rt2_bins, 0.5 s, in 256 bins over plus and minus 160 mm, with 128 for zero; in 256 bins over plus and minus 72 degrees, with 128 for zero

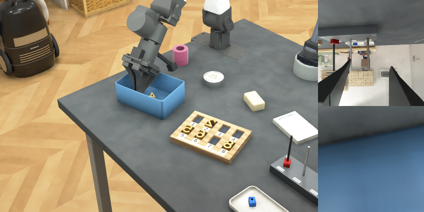R 450 -260 24, 68 12 -72, -19 98 -1, 3. L 348 295 94, 87 -13 -48, 26 94 21, 75. Camera 1136 585 797, -54 -59 -60, -72 69 -4

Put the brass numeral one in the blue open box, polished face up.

0 128 128 128 128 128 128 193 128 128 128 128 128 128 0
